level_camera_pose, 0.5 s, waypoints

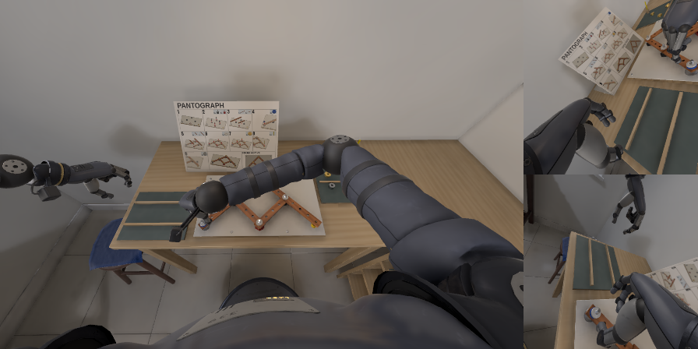R -205 534 237, 0 100 -1, -85 0 53, 39, tips 18 12 119, 16 87 123, 5 46 97, -10 41 66, -21 39 59. L -475 489 311, 0 100 0, -56 0 -83, 41, tips 15 -19 124, 24 -75 125, 6 -75 125, -10 -40 65, -21 -39 59. Base. Head -9 53. Camera 640, 0 80 61, 100 0 0
R449634309500600499415500553039t500500500i500500500m500500500r500500500l500500500 L381622328500600500444500417041t500500500i500500500m500500500r500500500l500500500 B500500500 E500500

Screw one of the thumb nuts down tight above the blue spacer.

R449634309500600499415500553096t498476504i507520502m501560529 Ll500499499
